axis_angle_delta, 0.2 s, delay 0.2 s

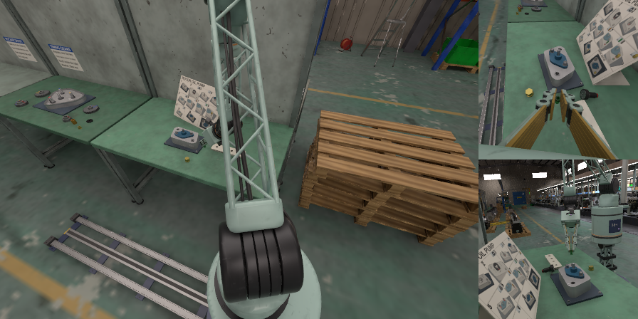R 527 -582 116, 63 -27 -73, -40 -92 0, 12. Base. Camera 11 136 859, 27 -64 -72, -92 -38 0

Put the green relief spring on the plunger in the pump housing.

position: 8.5 -2.9 2.3; rotation: -0.06 -0.14 0.99 3.1; gripper: 0.0
